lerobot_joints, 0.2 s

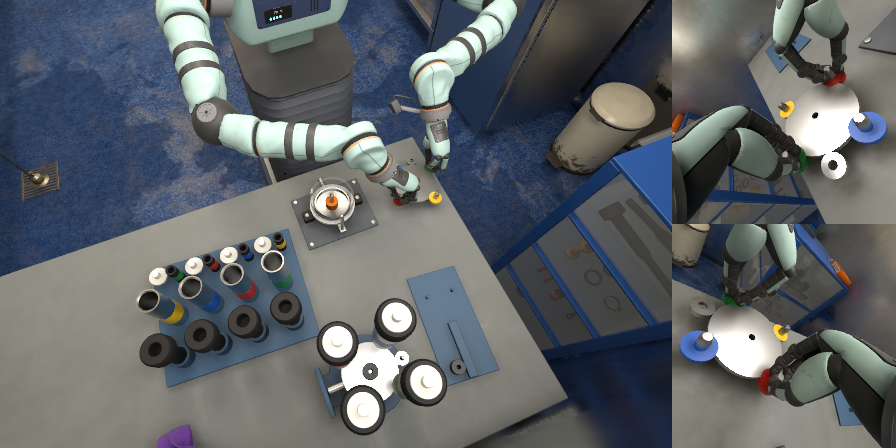R joints 85 24 -62 71 85 -66 26, 606 76 839, 1 0 -100, 58 81 1, 2, tips 12 30 104, 20 47 105, 5 42 104. L joints 69 61 -58 116 71 -92 99, 552 178 840, 0 0 -100, -100 -2 0, 2, tips 12 -30 104, 20 -42 105, 4 -47 105. Torso joints 168. Base. Camera 941 -194 1578, -40 13 -91, 36 93 -2
{"right_j1.pos": 85.0, "right_j2.pos": 24.1, "right_j3.pos": -61.5, "right_j4.pos": 71.2, "right_j5.pos": 85.1, "right_j6.pos": -65.6, "right_j7.pos": 25.8, "right_grip.pos": 3, "right_thumb_x.pos": 12.4, "right_thumb_y.pos": 29.9, "right_thumb_z.pos": 103.9, "right_index_x.pos": 20.2, "right_index_y.pos": 47.1, "right_index_z.pos": 105.1, "right_middle_x.pos": 4.7, "right_middle_y.pos": 42.5, "right_middle_z.pos": 104.3, "left_j1.pos": 69.1, "left_j2.pos": 61.3, "left_j3.pos": -58.5, "left_j4.pos": 115.5, "left_j5.pos": 70.6, "left_j6.pos": -92.2, "left_j7.pos": 99.3, "left_grip.pos": 2, "left_thumb_x.pos": 12.1, "left_thumb_y.pos": -30.1, "left_thumb_z.pos": 104.3, "left_index_x.pos": 20.4, "left_index_y.pos": -42.1, "left_index_z.pos": 105.2, "left_middle_x.pos": 4.4, "left_middle_y.pos": -46.9, "left_middle_z.pos": 105.3, "t1.pos": 168.2, "forward.pos": 0.0, "left.pos": 0.0, "turn_left.pos": 0.0}

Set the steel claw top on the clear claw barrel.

{"right_j1.pos": 85.0, "right_j2.pos": 25.7, "right_j3.pos": -63.8, "right_j4.pos": 77.3, "right_j5.pos": 77.8, "right_j6.pos": -67.9, "right_j7.pos": 43.4, "right_grip.pos": 0, "right_thumb_x.pos": 13.7, "right_thumb_y.pos": 42.5, "right_thumb_z.pos": 99.5, "right_index_x.pos": 18.2, "right_index_y.pos": 38.2, "right_index_z.pos": 101.4, "right_middle_x.pos": 4.7, "right_middle_y.pos": 40.3, "right_middle_z.pos": 103.4, "left_j1.pos": 67.8, "left_j2.pos": 63.0, "left_j3.pos": -56.8, "left_j4.pos": 113.2, "left_j5.pos": 70.6, "left_j6.pos": -82.2, "left_j7.pos": 83.8, "left_grip.pos": 0, "left_thumb_x.pos": 14.6, "left_thumb_y.pos": -44.8, "left_thumb_z.pos": 99.2, "left_index_x.pos": 18.4, "left_index_y.pos": -36.3, "left_index_z.pos": 102.9, "left_middle_x.pos": 4.4, "left_middle_y.pos": -39.1, "left_middle_z.pos": 101.4, "t1.pos": 168.3, "forward.pos": -0.2, "left.pos": 0.1, "turn_left.pos": 0.0}
